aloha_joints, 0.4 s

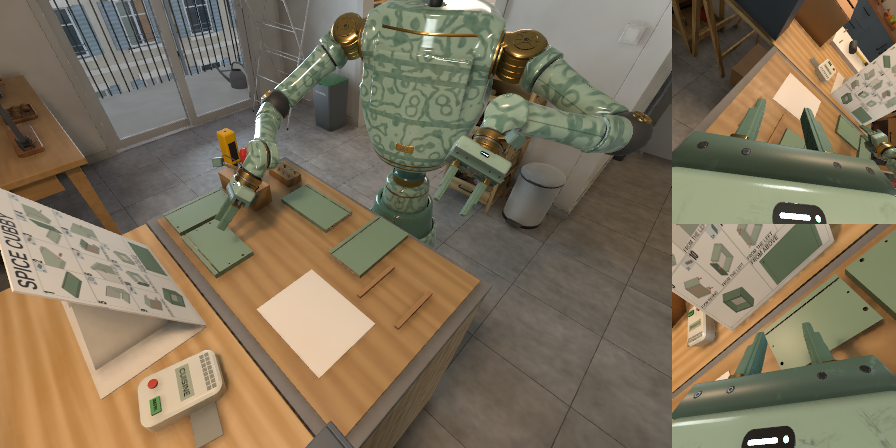R joints 50 38 -51 83 36 -79 -71, 647 -349 119, 67 -30 -68, -62 -74 -28, 50. L joints 67 57 -62 127 62 -80 -78, 534 198 292, 76 -22 -61, 0 -94 34, 50. Torso joints 364. Base. Camera 1086 209 704, -66 -32 -68, -44 90 -1
[1.169, 0.992, -1.074, 2.221, 1.082, -1.400, -1.365, 0.45, 0.867, 0.665, -0.882, 1.444, 0.625, -1.379, -1.236, 0.46, 0.364, 0.000, 0.000, 0.000]

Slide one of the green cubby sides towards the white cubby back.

[1.168, 0.991, -1.076, 2.220, 1.079, -1.401, -1.364, 0.45, 0.872, 0.648, -0.894, 1.393, 0.600, -1.332, -1.251, 0.46, 0.364, 0.000, 0.000, 0.000]
